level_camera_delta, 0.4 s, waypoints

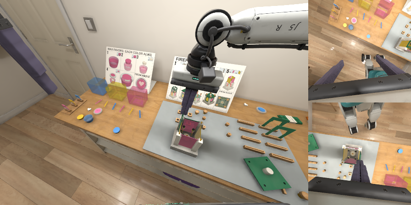R 116 304 254, -2 100 -4, -94 -1 34, 1. L -300 139 169, 0 100 0, 98 0 22, 128. Base. Camera 542, 0 72 70, 100 0 0

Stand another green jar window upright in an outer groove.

R499538496500500500499 L500500500500501500500 B500500500
